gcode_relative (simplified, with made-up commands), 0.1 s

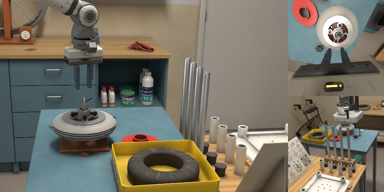R 546 273 188, -2 7 -100, -94 -33 0, 30. Base. Camera 511 -932 534, 18 94 -30, 98 -18 4

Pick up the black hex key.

G91 G1 X0.0 Y14.5 Z-0.2 A1.5 B0.5 C-10.9 S29.8
